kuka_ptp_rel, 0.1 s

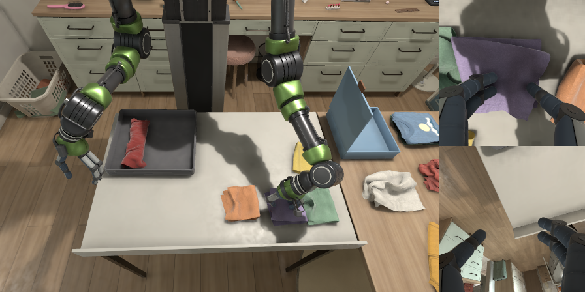R joints 11 -11 112 -36 -80 -81, 465 -351 161, 42 0 -91, 20 98 9, 77, tips 0 -48 145, 12 46 146, -12 46 146. L joints 18 16 61 38 -91 67, 521 296 30, 0 0 -100, -1 -100 0, 43, tips 0 31 146, 12 -30 147, -12 -30 147. Torso joints 777. Base. Camera 828 35 868, -55 5 -83, 4 100 3

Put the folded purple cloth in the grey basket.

R: GRIP(77.6)
L: PTP_REL {A1 0.04, A2 0.03, A3 -0.19, A4 -0.01, A5 0.11, A6 -0.13}
L: GRIP(43.6)
